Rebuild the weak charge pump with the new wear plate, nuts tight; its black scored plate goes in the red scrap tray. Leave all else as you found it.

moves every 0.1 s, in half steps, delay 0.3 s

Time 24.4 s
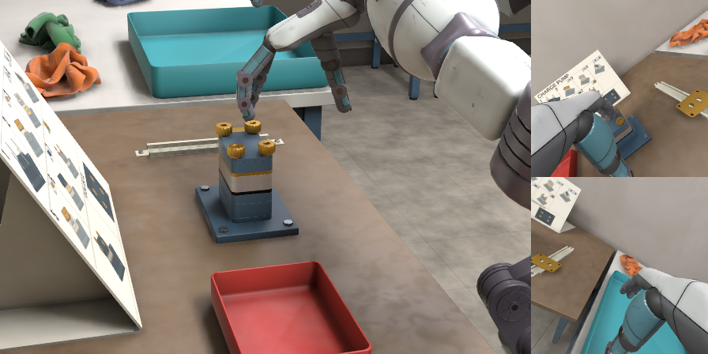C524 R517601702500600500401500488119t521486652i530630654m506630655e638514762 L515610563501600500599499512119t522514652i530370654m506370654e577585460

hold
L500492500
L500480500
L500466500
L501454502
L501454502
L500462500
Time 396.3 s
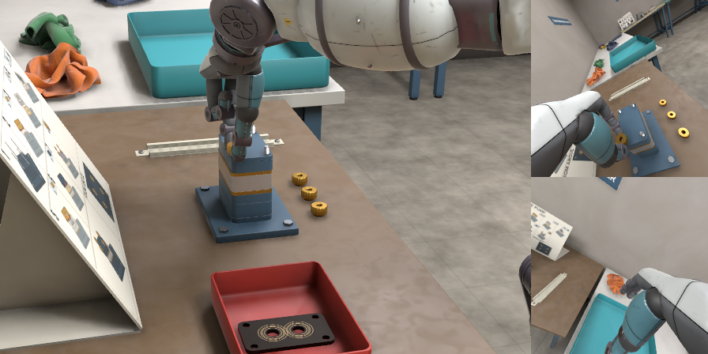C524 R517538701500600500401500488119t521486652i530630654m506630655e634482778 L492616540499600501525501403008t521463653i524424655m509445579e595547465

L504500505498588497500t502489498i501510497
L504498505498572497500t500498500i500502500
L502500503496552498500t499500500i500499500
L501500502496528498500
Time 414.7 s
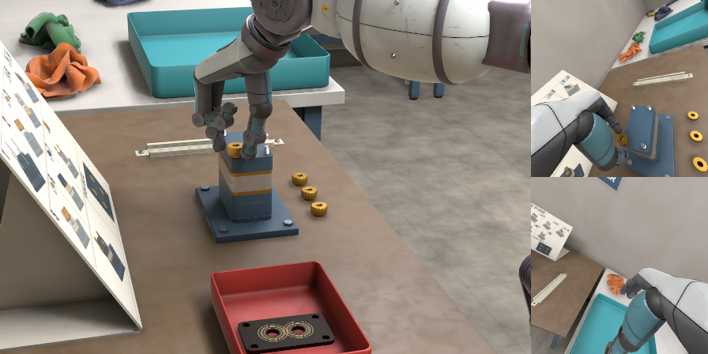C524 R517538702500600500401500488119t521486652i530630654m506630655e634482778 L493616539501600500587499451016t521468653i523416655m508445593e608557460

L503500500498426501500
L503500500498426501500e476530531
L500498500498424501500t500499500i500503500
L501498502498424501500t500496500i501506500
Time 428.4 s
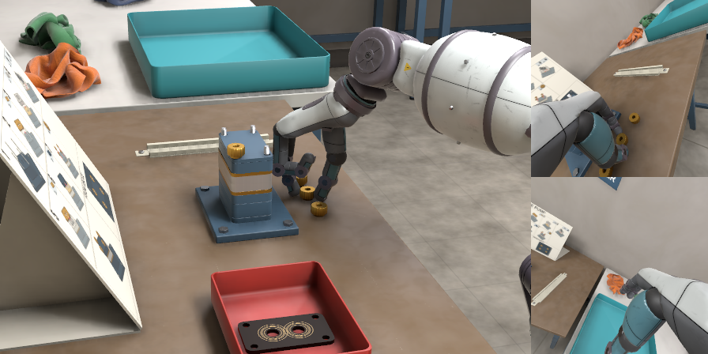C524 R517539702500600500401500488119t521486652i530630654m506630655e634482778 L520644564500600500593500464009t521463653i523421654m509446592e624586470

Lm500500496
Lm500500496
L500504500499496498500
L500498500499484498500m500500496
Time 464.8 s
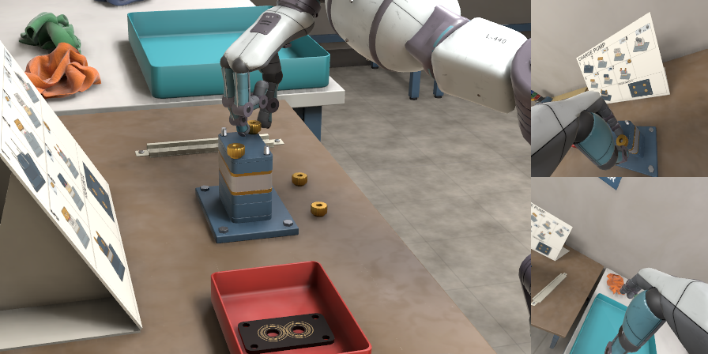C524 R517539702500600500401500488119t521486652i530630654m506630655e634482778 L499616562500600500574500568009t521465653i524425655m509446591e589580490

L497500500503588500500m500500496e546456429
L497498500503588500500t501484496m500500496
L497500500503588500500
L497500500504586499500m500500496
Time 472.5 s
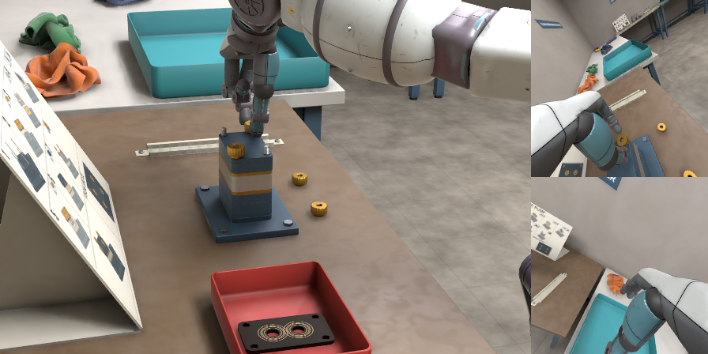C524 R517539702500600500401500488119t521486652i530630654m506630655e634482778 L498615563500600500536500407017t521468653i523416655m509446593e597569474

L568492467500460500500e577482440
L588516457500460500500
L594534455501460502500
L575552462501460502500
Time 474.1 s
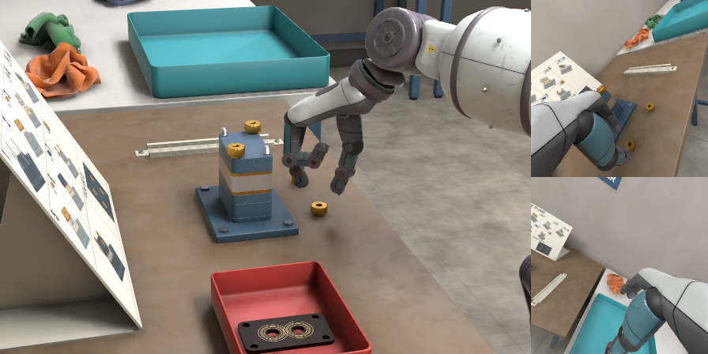C524 R517538702500600500401500488119t521486652i530630654m506630655e634482778 L524634550500600500594500465018t521469653i522415655m509446593e631575460

hold
L500500500
L498504501
L498514501
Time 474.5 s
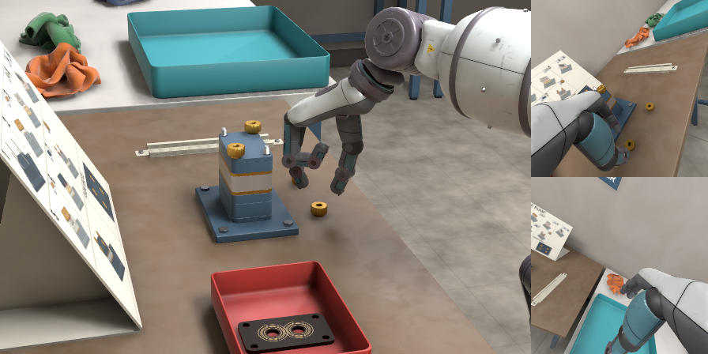C524 R517538702500600500401500488119t521486652i530630654m506630655e634482778 L524634550500600500594500465018t521469653i522415655m509446593e631576460

L501526502
L500534503
L500534503t500495500i500503500
L498530501t500494500i501505500e499506506
L498524501t500494500i501505500
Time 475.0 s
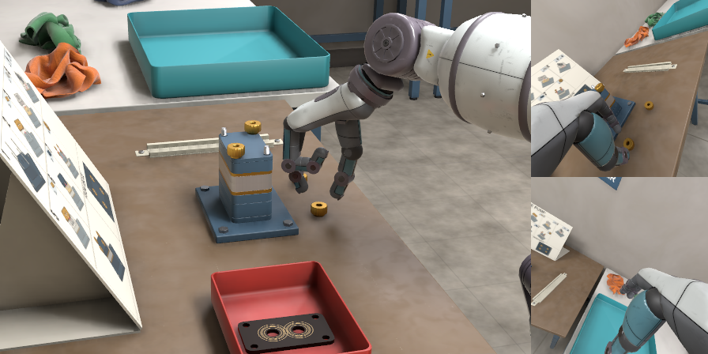C524 R517539702500600500401500488119t521486652i530630654m506630655e634482778 L524637550500600500594500465018t521469653i522415655m509446593e631577461

L498514501t500495500i501505500
L501510502t500500499i500505500
Lt500497499i500503499
Lt501491497i501508497m500500497
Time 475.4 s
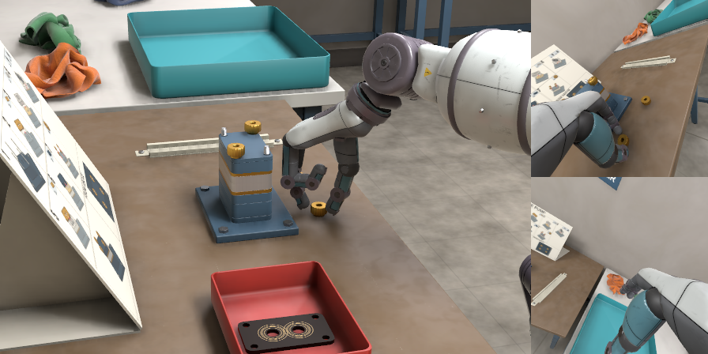C524 R517538702500600500401500488119t521486652i530630654m506630655e634482778 L523643550500600500594500465011t521464654i523419655m509446593e631579462

Lt502484496i502513496m500501496
Lt502483496i503515496m500501496
Li502515496m500500496
Lt501485496m500500496
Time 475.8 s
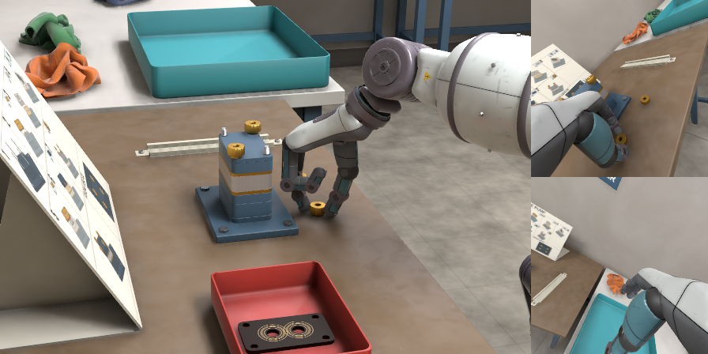C524 R517539702500600500401500488119t521486652i530630654m506630655e634482778 L524644551500600500594500465008t521462653i523422654m509446591e631579462

Lm500500496
Lm500500496
L500498500
L500492500m500500496
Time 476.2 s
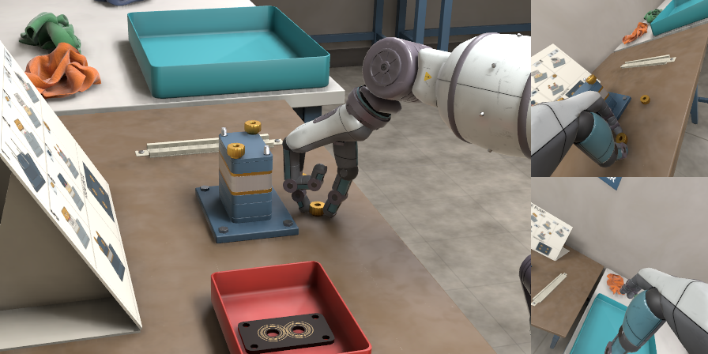C524 R517538702500600500401500488119t521486652i530630654m506630655e634482778 L524644551500600500594500465006t521461653i523422655m509446587e631579462

L500480500
L500468500
L500456500m500499498
L498444501
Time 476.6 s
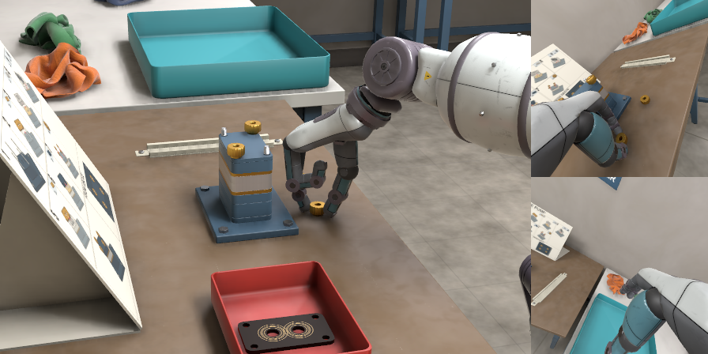C524 R517539702500600500401500488119t521486652i530630654m506630655e634482778 L524644551500600500594500465006t521461653i523421655m509446582e631579462

L498430501
L500418500
L496412498
L489410496e477464487
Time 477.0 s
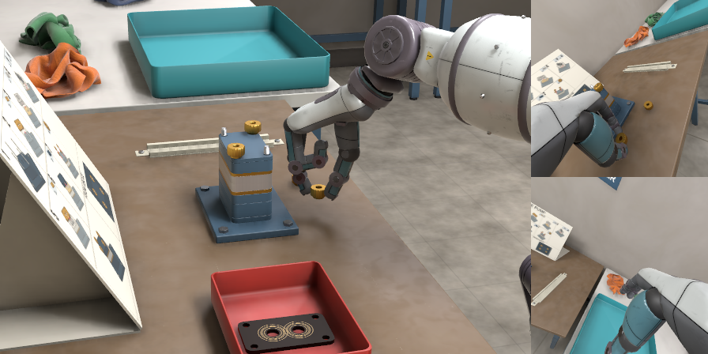C524 R517538702500600500401500488119t521486652i530630654m506630655e634482778 L524635551500600500594500465007t521461653i523421655m509445579e631576461

L473426488
L449450476
L434474470
L432490472
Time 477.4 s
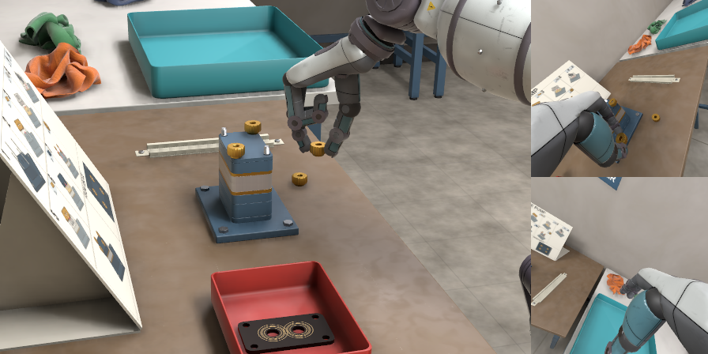C524 R517538702500600500401500488119t521486652i530630654m506630655e634481778 L522616550500600500594500465007t521461653i523421655m509445579e626568458

L442498474
L454502480
L469502486
L484504492
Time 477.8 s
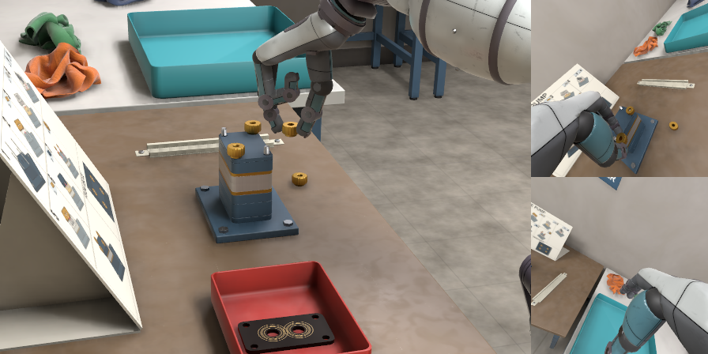C524 R517539702500600500401500488119t521486652i530630654m506630655e633482778 L509611544501600500594499465007t521461653i523421655m509445579e619568460

L495506496
L497506500
hold
L499502498
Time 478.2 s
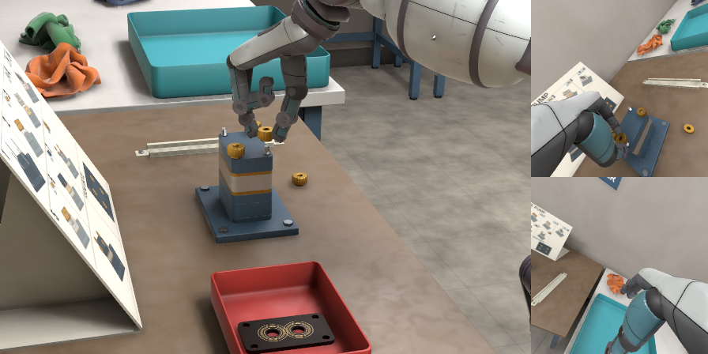C524 R517538702500600500401500488119t521486652i530630654m506630655e634482778 L504611542501600500594499465007t521461653i523421655m509445579e617568461

hold
hold
hold
L502504499
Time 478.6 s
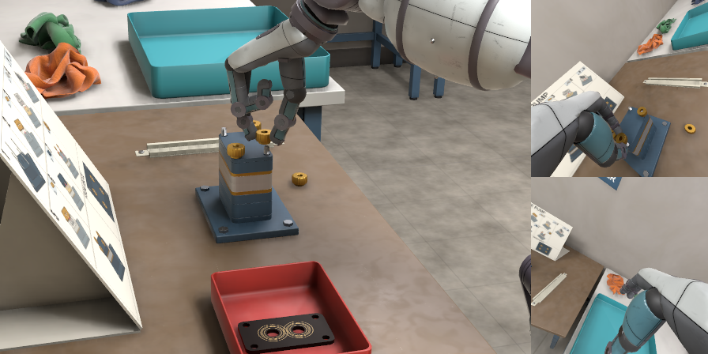C524 R517538702500600500401500488119t521486652i530630654m506630655e634482778 L503612542500600500594500465007t521461653i523421655m509445579e617568461

L503510500
L503512500
L500512500
L499512498
L498516501500502500500
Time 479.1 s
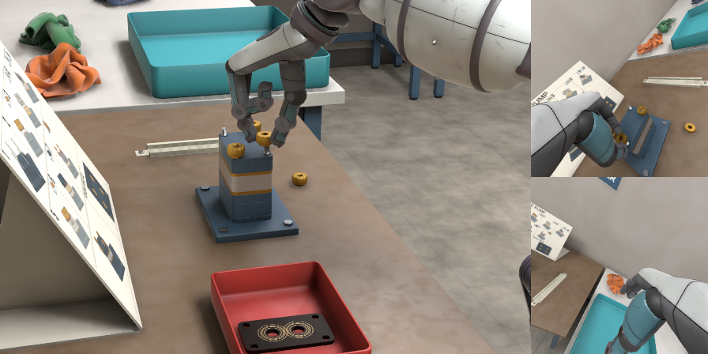C524 R517539702500600500401500488119t521486652i530630654m506630655e634482778 L504614542500600500594500465007t521461653i523421655m509445579e618569461

L497508500500518500500t502490497i501510497m500499499
L497506500500538500500t502491498i501507498e494476489
L497506500500558500500t502489497i501509497e485462487
L498506501500572500500t502486496i502511497
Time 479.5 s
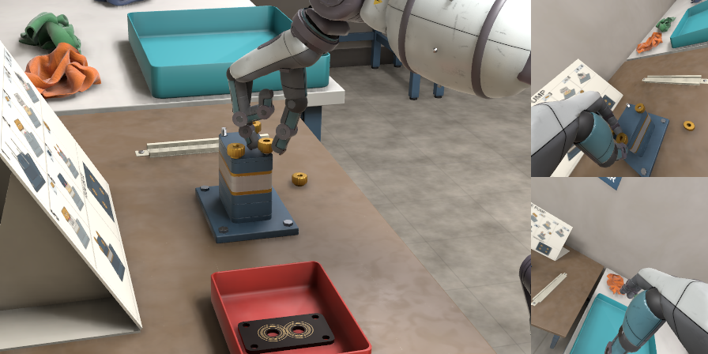C524 R517538702500600500401500488119t521486652i530630654m506630655e634482778 L504616542500600500593500464007t521462653i523423654m509445579e618569461

L498506501502578499500t502485496i502513496
L497504502500580497500t501484496i502514496
L497504502500584497500
L498506504500588497500t501485496
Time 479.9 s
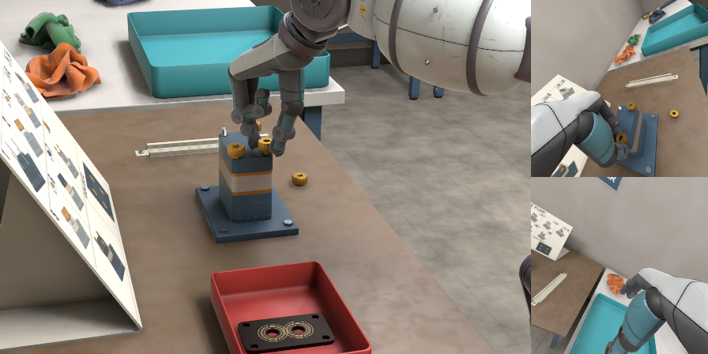C524 R517538702500600500401500488119t521486652i530630654m506630655e633482778 L504616542499600499570500428008t522461653i524422654m509444578e614563460

L498506504500592497500
L501504504500592497500
L501506504500592497500e419492555
L501506504499594498500e416474555
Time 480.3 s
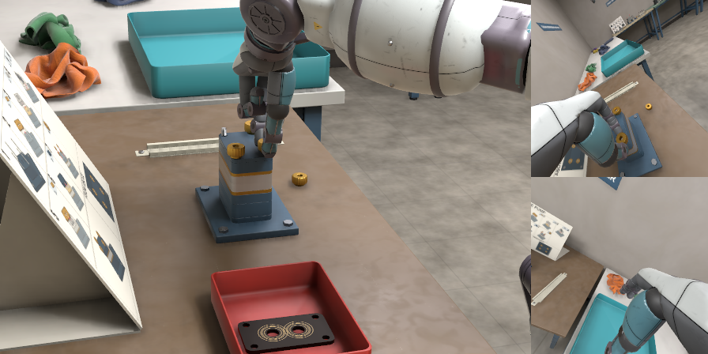C524 R517538702500600500401500488119t521486652i530630654m506630655e633482778 L503616542499600499525500403007t522461653i523422654m509444578e606564465

L501504504498586497500t501492498i501508498
L501504504498570497500t500499500i500501500
L501504502498548497500t500501500i500499500
L501504502496524498500
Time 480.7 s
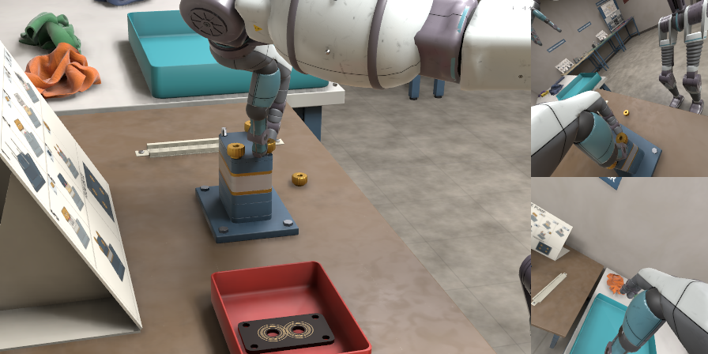C524 R517539702500600500401500488119t521486652i530630654m506630655e633481778 L503616543498600501461500408007t521461653i523422654m509444578e591562475

L500502500497508500500t500500499i500499500
Li500499500
Lt500502500i500497500
L500500500499490498500
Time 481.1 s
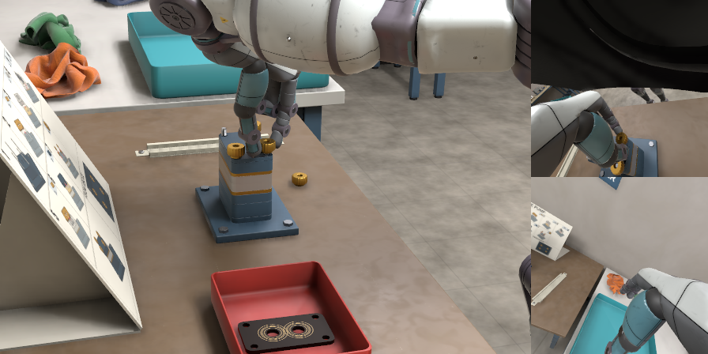C524 R517539702500600500401500488119t521486652i530630654m506630655e633481778 L503616543500600500431500428011t522463653i523421654m509444578e582560482

L500500500500468500500t500502500i500499500e521502478
L500500500500448500500t500502500m500501505
L500498497501434502500t500502500m500501507
L500498497503428500500i500499500m500500507
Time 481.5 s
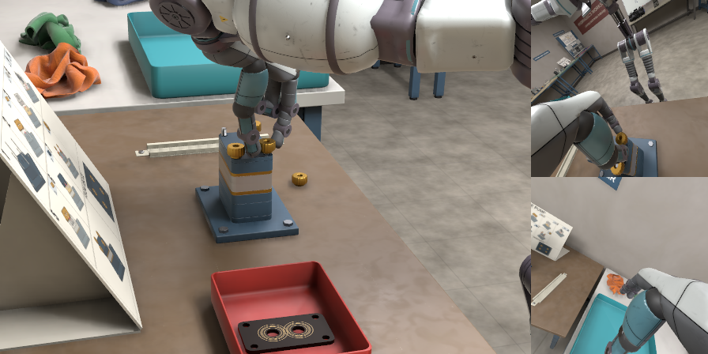C524 R517538702500600500401500488119t521486652i530630654m506630655e634482778 L503616543500600500434500425014t522465653i523418654m509444578e583560481

L500500497503426500500m500500508e564504448
L500500500501426502500m499498505
L499498498502426503500m500500503
L500496497502426503500i499500500m500500502
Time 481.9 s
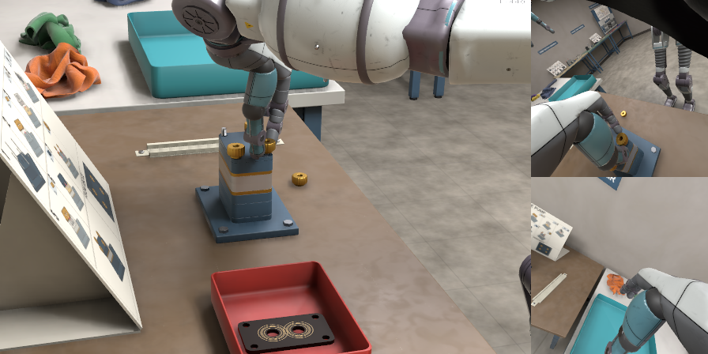C524 R517538702500600500401500488119t521486652i530630654m506630655e634482778 L503616543501600499475499403015t521467653i523417654m509445585e594562472

L500498497502426503500
L502498499502426503500m500500502
L500500497501426502500m500501502
L500500497501426502500t500497500i500502500
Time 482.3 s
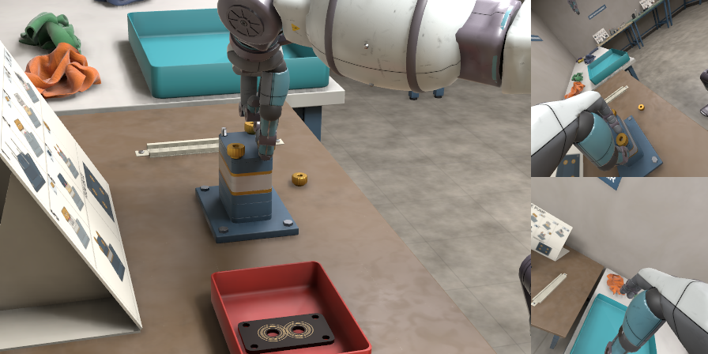C524 R517538702500600499401500488119t521486652i530630654m506630655e634482778 L503616542501600499527499404016t521467653i523417655m509445590e606561464

L502498499500426503500t500496500i501504500e534494481
L502498499500430503500t500496500
L502498499500436503500t500502500i500504500
L502500499500450503500t500502500i500504500
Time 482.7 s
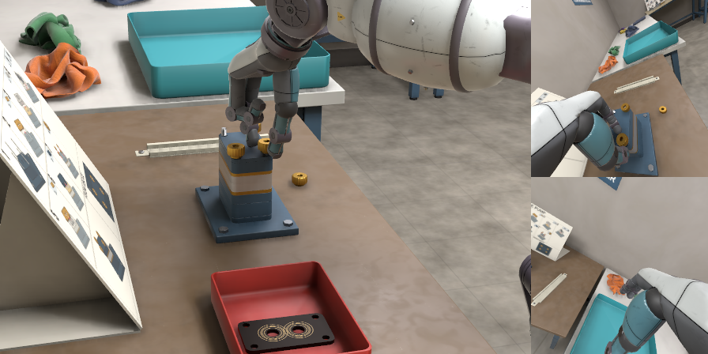C524 R517538702500600500401500488119t521486652i530630654m506630655e634482778 L503616542501600499567499426015t521467653i523417655m509446592e613561460

L501500502500474503500i500504500
L498500501500500503500t500499500i500499500
L498500501498524501500t501495499i501503499m500500499
L500500500500546500500t501489498i501509498m500500496e490472490
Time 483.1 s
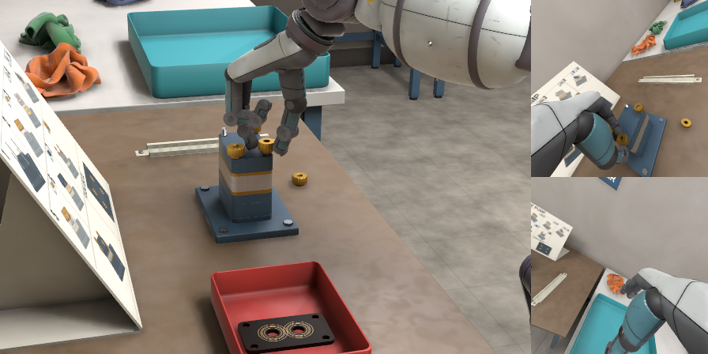C524 R517538702500600500401500488119t521486652i530630654m506630655e634482778 L503616541501600500594499465012t521466653i523422655m509446593e616563459

L500500503500562500500t501484496i502514496
L498500501500572500500t501484496i502514496m500500496
L500500503502578499500t501484496i503516495m500500496
L500500503500578497500m500500496
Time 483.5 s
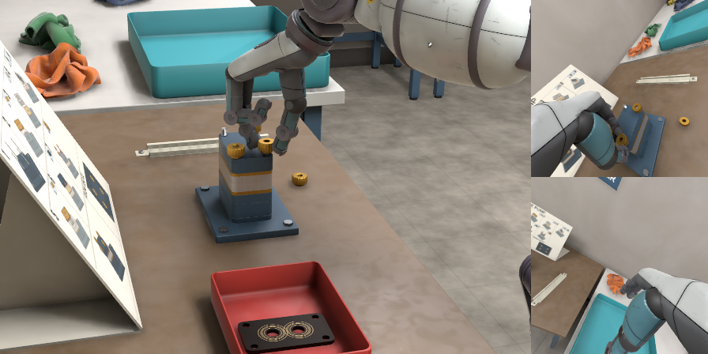C524 R517538702500600500401500488119t521486652i530630654m506630655e634482778 L503616542500600499584500446009t522464653i524424655m509446590e615559458

L500500503500582497500m500500496
L500500503500586497500m500500496e437502539
L501500504500590497500
L501500504499592498500m500500496
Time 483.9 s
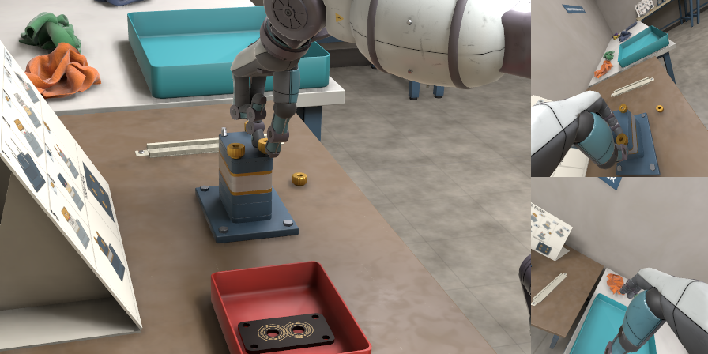C524 R517538702500600500401500488119t521486652i530630654m506630655e634482778 L503616542499600499544499410008t521463653i524424655m509445585e607559462

L501500504499592498500
L502500503498592497500t502485496i502515495e417480559
L502500503498582497500t501493498i501507498m500499500
L501500502498566497500t500499500i500499500m500500502e440478544
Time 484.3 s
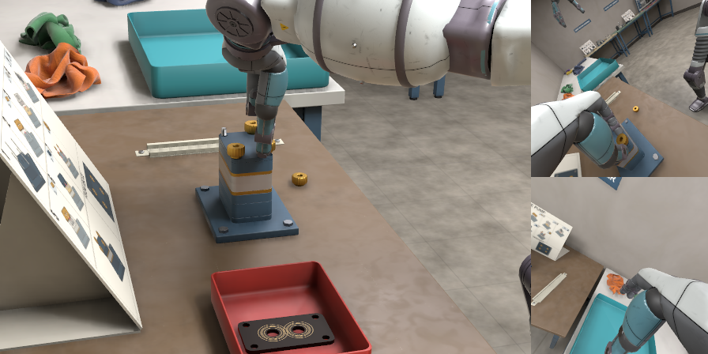C524 R517538702500600500401500488119t521486652i530630654m506630655e633482778 L503616543498600500481500402008t521463653i524424655m509445580e593559472

L501500502498544497500t499500500
L501500502496520498500t499500500i500499500
L502500499t499500500i500499500
L502500499t500501500i500499500
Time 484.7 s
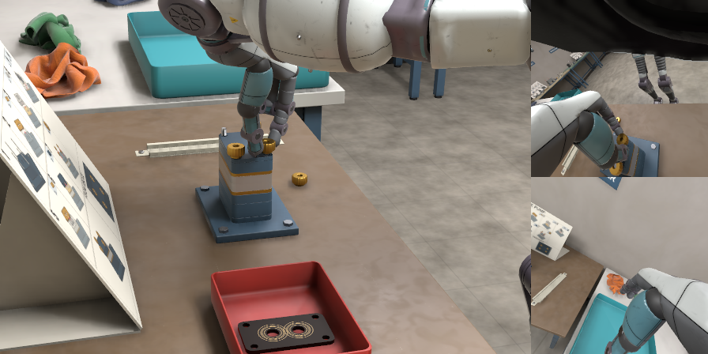C524 R517539702500600500401500488119t521486652i530630654m506630655e633481778 L504616543499600502437501422009t522464653i524424655m509445580e584556479

Lt500504500i500496500
Lt500504499i500497500
Lt500502500i499497500m500500502
L500500500500484500500m500500503
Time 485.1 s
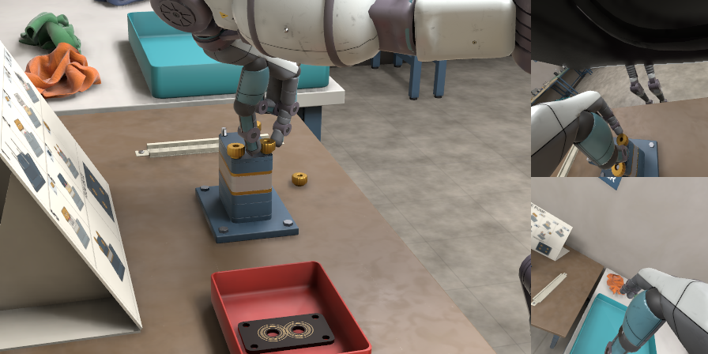C524 R517538702500600500401500488119t521486652i530630654m506630655e634482778 L504616543500600500431500428011t521466653i524422655m509445581e581555481

L499500498500460500500
L499500496500432500500i500499500m500500502
L499500496501410502500t500499500m500501504e573506438
L499500496501396502500m500500507
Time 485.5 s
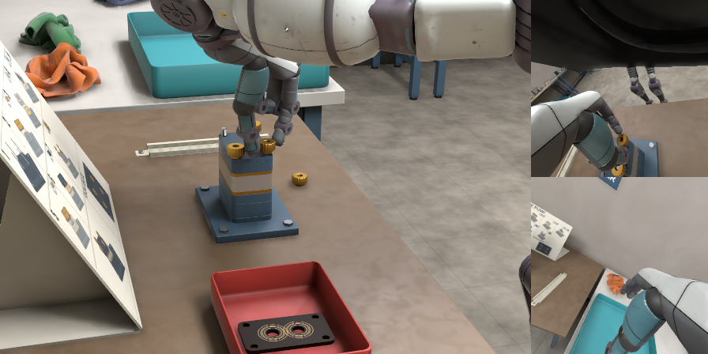C524 R517539702500600500401500488119t521486652i530630654m506630655e634482778 L504616543500600500436500423016t521469653i523418655m509445584e583556479

L501500494501392502500
L502500496502398503500t500499500i499500500e586492438
L500498497504410505500m500500502
L500498497504418505500t500498500i500501500m499500502
